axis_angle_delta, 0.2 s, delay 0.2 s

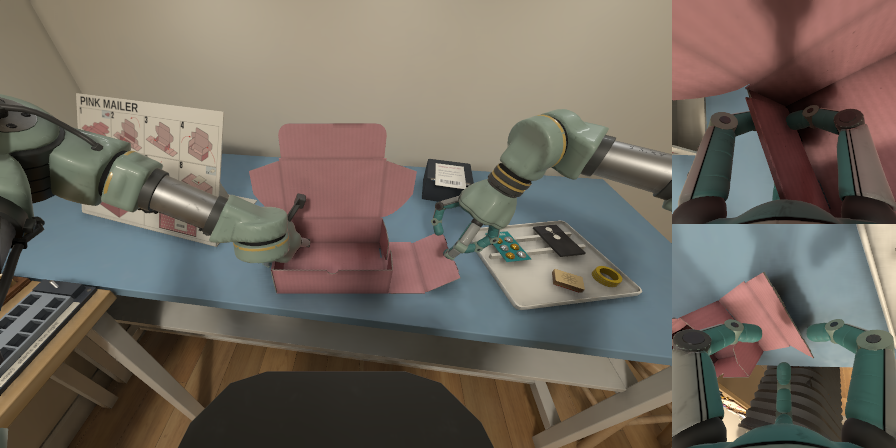R 501 -231 72, -1 34 -94, -86 -47 -17, 54, tips 0 -35 136, 31 18 137, -30 17 136. L 560 119 17, 65 4 -76, 1 -100 -5, 3, tips 0 11 131, 5 -7 131, -6 -7 131. Base. Head 0 41. Camera 109 -1 478, 75 0 -66, 0 -100 0

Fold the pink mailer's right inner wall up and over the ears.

right position: -0.2 3.6 -5.1; rotation: 0.10 -0.66 -0.74 0.7; gripper: 5.5; thumb: 0.0 0.0 0.0; index: 0.0 0.0 0.0; middle: 0.0 0.0 0.0
left position: 0.0 0.0 -0.3; rotation: 0.15 -0.99 -0.03 1.4; gripper: 0.4; thumb: 0.0 -1.6 -1.2; index: -1.7 1.3 -1.8; middle: 1.6 1.3 -1.8
base: 0.0 0.0 0.0
